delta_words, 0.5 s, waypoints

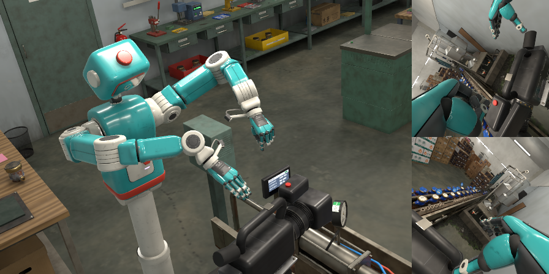R -14 665 928, 24 97 3, 68 -15 -71, 63, tips 10 -8 81, 14 69 82, 3 70 83, -8 70 80, -19 69 68. L 69 641 1081, 2 100 -7, -42 7 90, 0, tips 14 -29 53, 11 -32 82, 4 -29 49, -7 -27 44, -15 -26 39. Camera 2224, -7 48 88, 99 14 0

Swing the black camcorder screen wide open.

R right 28 down 71 near 6 ccw 3 tipright 5t500500500i500500500 L right 23 down 64 near 19 tipnear 1 cw 4 tipright 1t501500500i500500500m500500501r500500500l500500500
